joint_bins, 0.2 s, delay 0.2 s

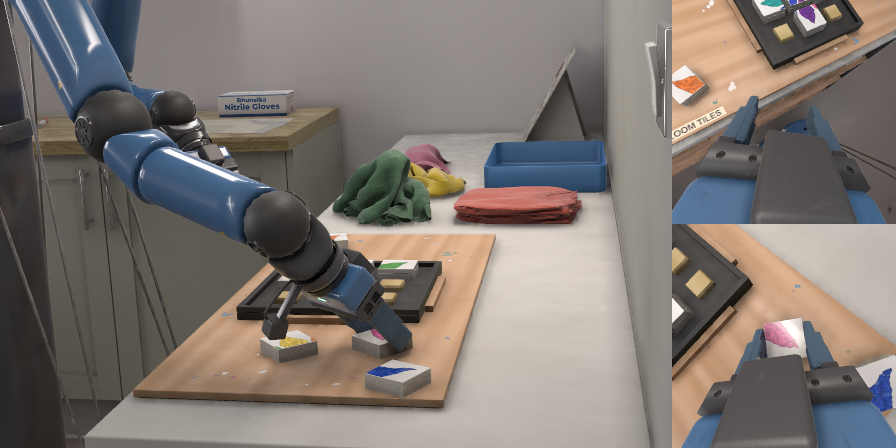R joints 32 28 51 43 -78 -92, 608 -371 34, 43 52 -74, 78 -63 0, 53. L joints -46 -39 130 -7 -48 10, 284 34 99, 54 -43 -72, -62 -78 0, 70. Torso joints 751. Base. Camera 842 -1639 459, -21 95 -22, 98 21 -5

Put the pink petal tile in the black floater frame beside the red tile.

128 124 145 126 118 137 119 128 128 128 128 128 128 190 128 128 128 128
